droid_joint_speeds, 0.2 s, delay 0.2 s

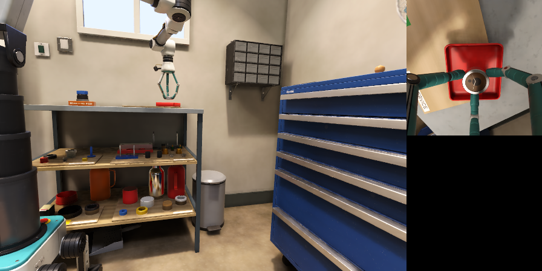R joints 80 74 -90 96 84 -79 78, 530 -533 915, 3 -2 -100, 57 -82 3, 39, tips 0 -24 198, 24 14 199, -22 14 199. Torso joints 407. Base. Camera -746 -520 849, 98 -18 -13, -18 -98 3

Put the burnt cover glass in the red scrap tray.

[-0.01, 0.00, 0.00, 0.00, 0.00, 0.01, 0.00, 0.86, 0.000, 0.000, 0.000, 0.000, 0.000, 0.000, 0.000, 0.000, 0.000, 0.000, 0.000, 0.000, 0.00]
